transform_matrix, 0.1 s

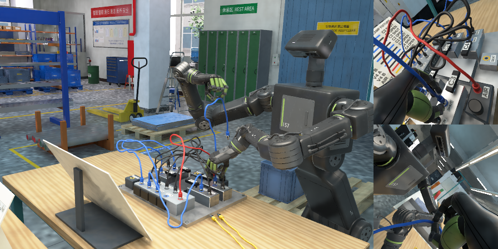R 327 -185 409, -9 61 -79, -45 68 58, 0, tips 17 37 107, 20 51 109, 6 45 63, -10 43 56, -22 42 51. L 349 -159 102, 2 -12 -99, -91 42 -7, 20, tips 15 -29 124, 24 -64 125, 7 -64 125, -10 -40 68, -21 -39 60. Base. Camera 1087 925 612, -47 -85 -23, -88 47 3
right matrix: -0.890 -0.446 -0.093 0.327 -0.406 0.683 0.608 -0.185 -0.208 0.579 -0.789 0.409; gripper: 0.000; thumb: 0.017 0.037 0.107; index: 0.020 0.051 0.109; middle: 0.006 0.045 0.063; ring: -0.010 0.043 0.056; little: -0.022 0.042 0.051
left matrix: -0.422 -0.907 0.016 0.349 -0.901 0.417 -0.123 -0.159 0.105 -0.066 -0.992 0.102; gripper: 0.020; thumb: 0.015 -0.029 0.124; index: 0.024 -0.064 0.125; middle: 0.007 -0.064 0.125; ring: -0.010 -0.040 0.068; little: -0.021 -0.039 0.060
base: 0.000 0.000 0.000

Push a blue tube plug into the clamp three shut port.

right matrix: -0.890 -0.446 -0.093 0.327 -0.406 0.684 0.607 -0.185 -0.207 0.577 -0.790 0.409; gripper: 0.001; thumb: 0.018 0.045 0.103; index: 0.020 0.044 0.104; ring: -0.010 0.044 0.056; little: -0.021 0.041 0.051
left matrix: -0.413 -0.910 0.027 0.350 -0.906 0.408 -0.113 -0.159 0.092 -0.072 -0.993 0.104; thumb: 0.015 -0.030 0.124; ring: -0.010 -0.040 0.067; little: -0.021 -0.039 0.059
